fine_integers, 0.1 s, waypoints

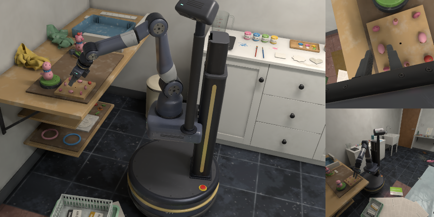R 556 142 95, 50 -8 -86, -15 -99 0, 32. Base. Camera -21 1722 1095, 6 -82 -57, -99 -10 5
55582,14218,9494,29820,-2197,8120,3166,0,0,0

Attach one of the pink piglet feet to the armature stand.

55798,14174,7660,29851,-2180,8077,3166,-16,-16,6
